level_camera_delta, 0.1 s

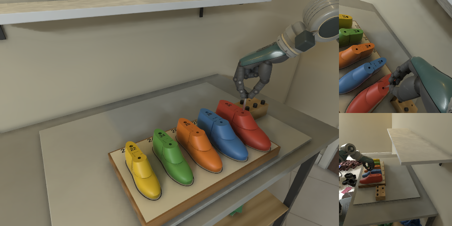R 204 254 494, -3 100 4, -83 -5 55, 3, tips 15 36 124, 24 52 125, 6 56 125, -10 43 56, -22 41 51. Base. Camera 1226, -1 54 84, 100 1 0

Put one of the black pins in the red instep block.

R500505500500500501497t501513496i497492497m500492496r500500500l501500501 B500500500
